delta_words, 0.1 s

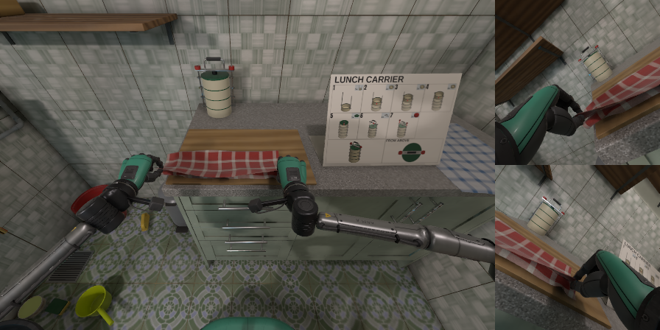R 103 412 403, 0 74 67, 1 -67 74, 0, tips 15 40 125, 16 53 126, 6 45 63, -10 43 56, -22 42 51. L -282 406 405, 3 74 67, 0 67 -74, 0, tips 17 -42 122, 19 -54 124, 6 -45 63, -10 -43 56, -22 -42 51. Base. Head 0 40. Camera 1363, 0 69 72, 100 0 0

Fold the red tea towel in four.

R down 3 near 3t503524490i505476489m500499500r500500500l501499501 L down 3 near 3t500487495i501514494m500501501r500500500l501501501 B500500500 E500500
